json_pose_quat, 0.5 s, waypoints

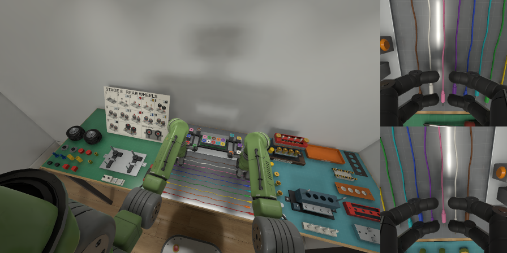R 496 -169 900, -1 0 -100, 100 -3 -1, 12, tips 18 -14 131, 18 14 130, -18 14 130, -18 -14 130. L 500 151 902, 0 0 -100, -100 4 0, 12, tips 18 14 130, 18 -14 130, -18 -14 130, -18 14 130. Base. Camera 111 16 1627, 65 14 -75, 21 -98 0
{"right": {"position": [0.496, -0.169, 0.900], "rotation": [0.003, -0.719, -0.695, 0.004], "gripper": 0.012, "thumb": [0.018, -0.014, 0.131], "index": [0.018, 0.014, 0.130], "middle": [-0.018, 0.014, 0.130], "ring": [-0.018, -0.014, 0.130]}, "left": {"position": [0.500, 0.151, 0.902], "rotation": [0.001, 0.694, -0.720, -0.002], "gripper": 0.012, "thumb": [0.018, 0.014, 0.130], "index": [0.018, -0.014, 0.130], "middle": [-0.018, -0.014, 0.130], "ring": [-0.018, 0.014, 0.130]}, "base": [0.000, 0.000, 0.000]}

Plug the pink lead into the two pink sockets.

{"right": {"position": [0.494, -0.169, 0.851], "rotation": [0.002, -0.713, -0.701, 0.002], "thumb": [0.018, -0.014, 0.130], "index": [0.018, 0.014, 0.131], "middle": [-0.018, 0.014, 0.131], "ring": [-0.018, -0.014, 0.131]}, "left": {"position": [0.501, 0.150, 0.852], "rotation": [0.000, 0.697, -0.717, 0.002]}}
